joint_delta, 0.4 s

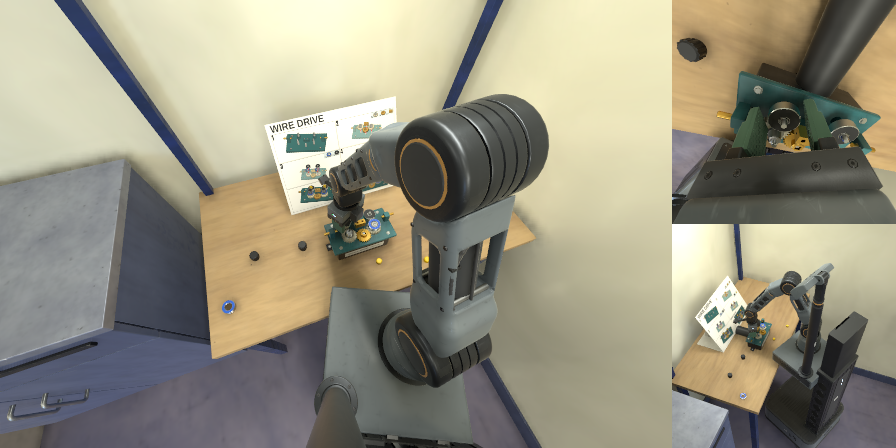R joints -29 20 126 0 35 -25, 375 174 106, 0 0 -100, 81 -59 0, 47. Torso joints 554. Base. Head 5 60. Camera 7 172 716, 50 4 -86, 8 -100 0

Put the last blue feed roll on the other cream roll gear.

R487482479499539518505 B500500500
